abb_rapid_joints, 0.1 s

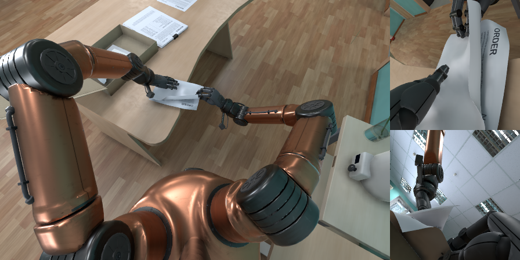R joints 61 84 34 89 -116 -67 8, 504 -156 763, 61 74 -28, 18 21 96, 0, tips 12 31 106, 17 43 106, 3 41 106, -10 39 102. L joints -8 59 1 86 9 21 -63, 545 -5 767, -6 12 -99, -47 87 14, 25, tips 47 -87 62, 22 -121 81, 3 -129 86, -15 -122 82. Torso joints 34. Camera 41 -17 1402, 43 -12 -90, -26 -97 0
T_ROB_R: MoveAbsJ [60.8,83.9,33.7,89.4,-116.1,-67.0,7.7], vmax, fine, tool0;
T_ROB_R: g_MoveTo 0.0;
T_ROB_R: Set_thumb [11.5,31.1,106.4];
T_ROB_R: Set_index [17.2,42.8,105.6];
T_ROB_R: Set_middle [3.3,41.2,106.0];
T_ROB_R: Set_ring [-10.3,38.8,102.4];
T_ROB_L: MoveAbsJ [-8.4,58.8,1.0,86.0,8.6,21.3,-63.2], vmax, fine, tool0;
T_ROB_L: g_MoveTo 25.2;
T_ROB_L: Set_thumb [46.9,-87.1,62.3];
T_ROB_L: Set_index [22.4,-121.3,80.8];
T_ROB_L: Set_middle [3.5,-128.6,86.0];
T_ROB_L: Set_ring [-15.2,-121.8,81.8];
Set_torso [33.7];

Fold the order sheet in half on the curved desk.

T_ROB_R: g_MoveTo 0.8;
T_ROB_R: Set_thumb [12.5,28.1,105.4];
T_ROB_R: Set_index [18.2,53.8,106.7];
T_ROB_R: Set_middle [3.3,53.2,106.0];
T_ROB_R: Set_ring [-11.3,50.8,103.4];
T_ROB_L: MoveAbsJ [-8.5,58.8,1.0,86.0,8.6,21.3,-63.1], vmax, fine, tool0;
T_ROB_L: g_MoveTo 25.0;
T_ROB_L: Set_thumb [46.7,-87.2,62.4];
T_ROB_L: Set_index [22.8,-121.7,80.7];
T_ROB_L: Set_middle [4.0,-128.7,85.4];
T_ROB_L: Set_ring [-14.4,-120.9,82.3];
